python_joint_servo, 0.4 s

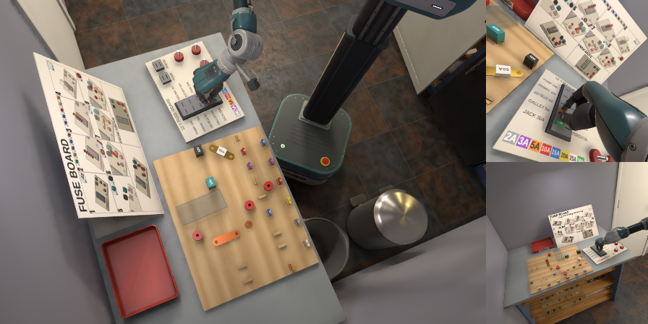R joints -33 61 -1 119 7 -67 87, 356 -417 49, 3 -4 -100, 69 -72 5, 0, tips 16 40 124, 18 54 126, 7 45 62, -10 43 56, -22 42 51. Torso joints 872. Base. Camera 839 -220 1045, -32 -3 -95, -33 94 8
arm.servo_j([-0.568, 1.059, -0.009, 2.077, 0.129, -1.168, 1.519])
arm.gripper.move(0.000)
arm.move_thumb(0.016, 0.040, 0.124)
arm.move_index(0.018, 0.054, 0.126)
arm.move_middle(0.007, 0.045, 0.062)
arm.move_ring(-0.010, 0.043, 0.056)
arm.move_little(-0.022, 0.042, 0.051)
torso.move(0.872)
base.move(0.000, 0.000, 0.000)

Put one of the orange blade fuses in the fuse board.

arm.servo_j([-0.572, 1.064, -0.002, 2.084, 0.136, -1.171, 1.518])
arm.move_thumb(0.016, 0.036, 0.124)
arm.move_index(0.018, 0.057, 0.126)
arm.move_ring(-0.010, 0.043, 0.055)
arm.move_little(-0.021, 0.041, 0.052)
